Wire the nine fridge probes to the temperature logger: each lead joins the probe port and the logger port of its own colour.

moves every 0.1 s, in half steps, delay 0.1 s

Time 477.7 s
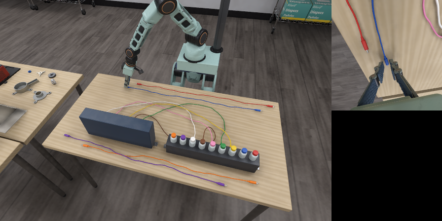C549 R430722508470595506481500402022e501583492

R501518498
R500510500
hold
hold
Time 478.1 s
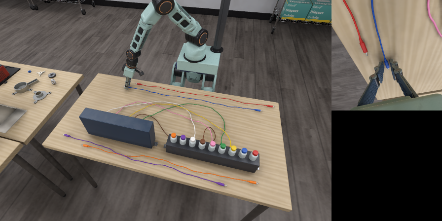C549 R430725508469595506481500402022e498585494

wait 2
R500504500500500500490
R500504500500500500490
R500504500500500500490
R501504498500500500485
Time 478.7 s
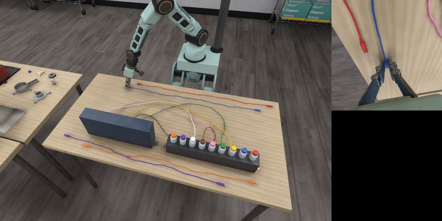C549 R430725508469595506481500402012e498585494

hold
hold
hold
hold
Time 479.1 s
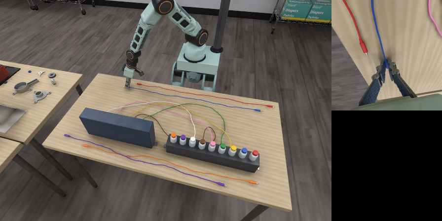C549 R430725508469595506481500402010e498585494

R501492498500498500500
R501470498500492500500
R502444492501484498500
R510426482501474498500
R523428461500468500500
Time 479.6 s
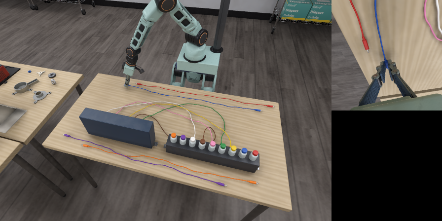C549 R430719508469595504488500401010e502581495

R539448437500466500500
R549470419501464498500
R554488410501462498500
R556498409501462498500
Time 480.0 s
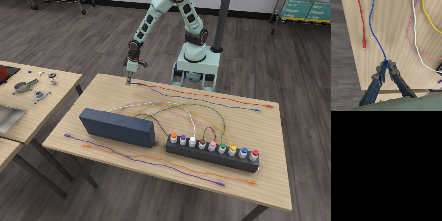C549 R438707495469595496513500401010e515573497

R554500408501464498500
R554500410499464497500
R554500408498462499500
R556498409498462499500
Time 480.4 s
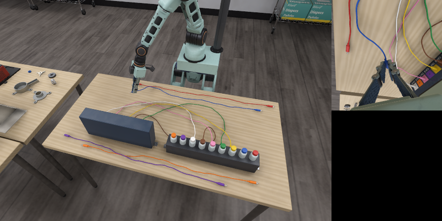C549 R450707475473596489540501408010e522571496

R556498409501462498500
R556498409501462498500e521504481
R554500410498464499500e519506481
R554500410498464499500e514506481
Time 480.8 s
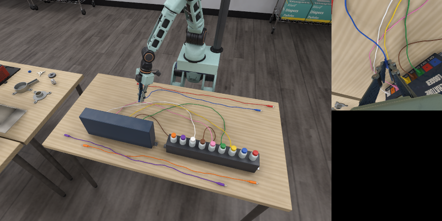C549 R462706455478596482565501424010e527571493

R554500410500464500500e510508480
R552504409501464498500e504514474
R546512408501462498500
R533522410498462499500
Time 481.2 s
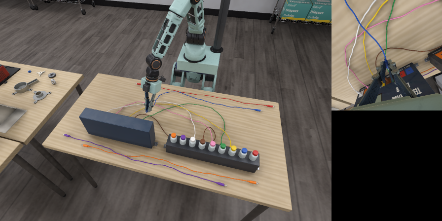C549 R474707435484596477583501444010e530573487

R517534419498464499500
R503536438498472499500
R495534456498480499500
R493522475498488499500
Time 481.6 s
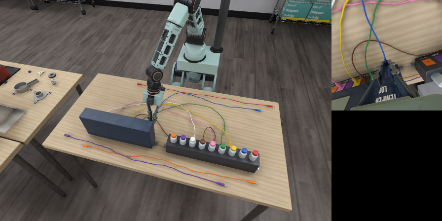C549 R478713418491596474595500468010e525581479

R495508490
R498500499500498500500
hold
R498500499
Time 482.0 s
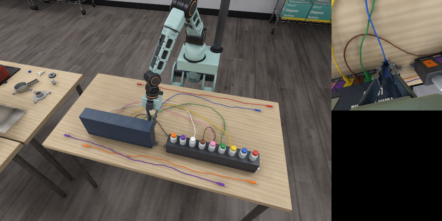C549 R478716415493596473596500473010e522583477

hold
hold
hold
R498498493
R494496486497500501500
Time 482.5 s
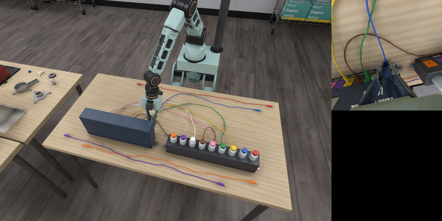C549 R477716415493596473596500473010e522583477

R494498486
R497500489
R497500489
R497500491
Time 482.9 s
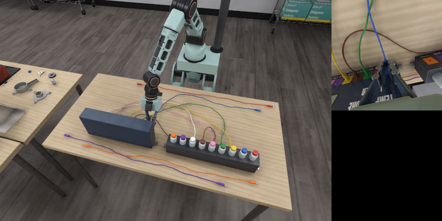C549 R476716412492596472596500474010e522584476

hold
hold
R497500489
R495500482
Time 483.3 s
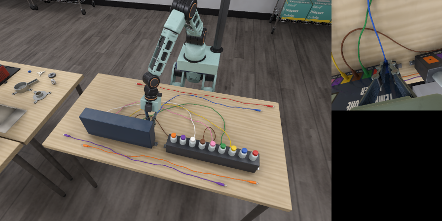C549 R476716411492596472596500473010e522585475

R493500475
R493500470
R492500472
R495498482
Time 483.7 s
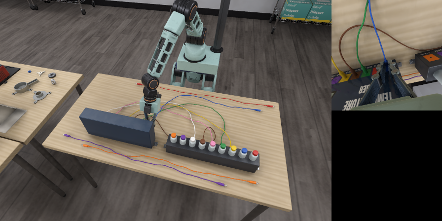C549 R475716408493596474596500473011e522587473

R499498491
R500498500
R501496503
R501496504
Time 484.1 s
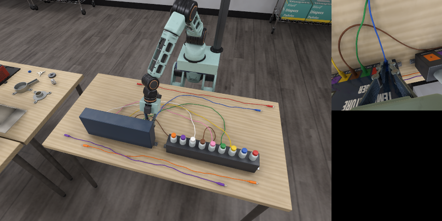C549 R475716408492596473596500473010e522586473

hold
hold
hold
R501498504500500500511
hold
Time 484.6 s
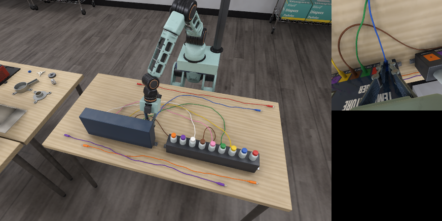C549 R475716408492596472596500473010e521586474

R501498503
hold
R503490505500498500500
R507472513500496500500
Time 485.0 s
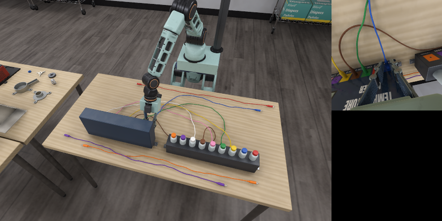C549 R476716409492596472596500473022e521586474

R522460522500490500500
R550458528500482500500
R576466530500476500500
R596484528500472500500
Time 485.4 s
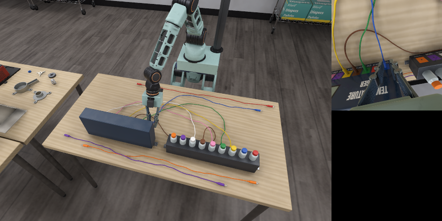C549 R481709413494596471598500481022e524579481

R606498523503472499500
R605502520503472499500
R604504522500472500500e529482522
R606504523500472500500e529484522
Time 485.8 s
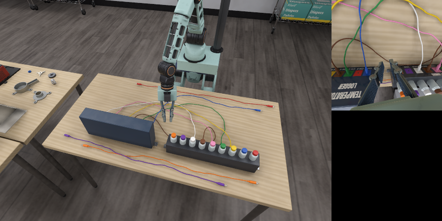C549 R503707419500596471600500502022e531573489

R607502521501472498500e526486519
R604502522501472498500
R608502524501472498500
R606504523501472498500
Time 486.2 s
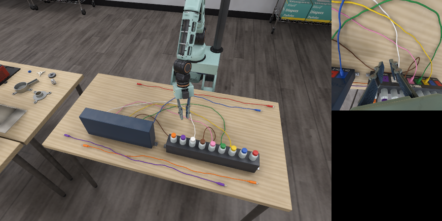C549 R526707424506596471597501523022e537569493

R605504520501472498500
R605502520500472500500
R606502523498472499500
R606502523499472497500
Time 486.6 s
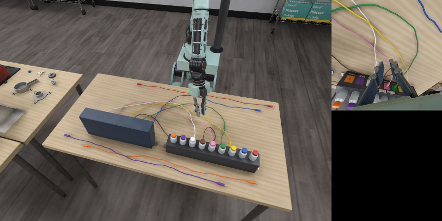C549 R549708429512596473590501543022e543567495

R606502523501472498500
R606502523501472498500
R606502523501472498500
R606502523501470498500
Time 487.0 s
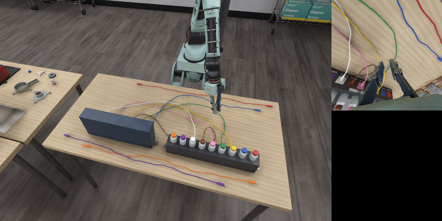C549 R573708434518595476579501561022e549567496

R607502521501472498500
R604502522500472500500
R606502523500472500500
R606502523501472498500
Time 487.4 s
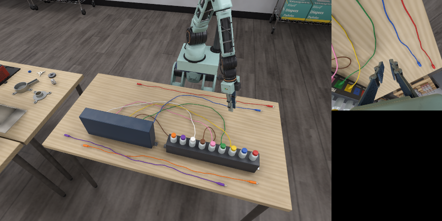C549 R596709439523595481564501577022e558568495

R606502523499472497500e544512493
R606502523499472497500e548514494
R602502524501472498500
R590502520501472498500
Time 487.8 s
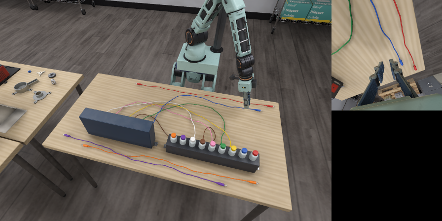C549 R619710444527595486546501589022e569571494

R577502516501476498500
R558502514501482498500
R535500509501488498500
R512500502
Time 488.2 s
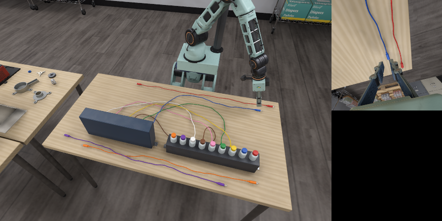C549 R636710448529595491530500596022e576575492

R503500499
R500500500498500499500
hold
hold
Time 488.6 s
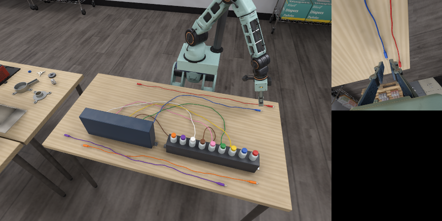C549 R638710448530595492527500596022e577575491

hold
R498536499
R498570499
R501570498
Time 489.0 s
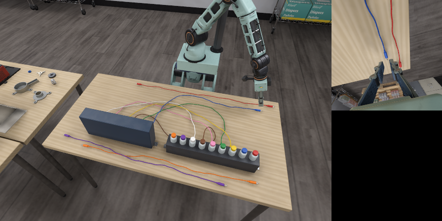C549 R637713448530595491527501596022e577576490

R500546500500502500500
R499528502
R500518500
R500510500
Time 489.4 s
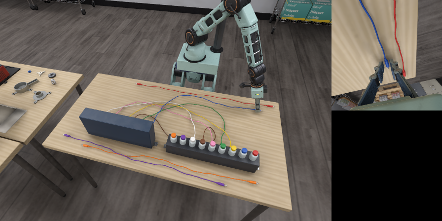C549 R637724448529595491528500596022e581583482

hold
hold
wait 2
R500504500500500500490
R500504500500500500490
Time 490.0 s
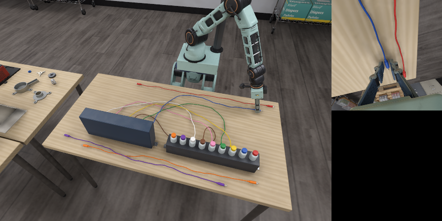C549 R637725448530595491528500596021e581583482

R499504497500500500480
hold
hold
hold
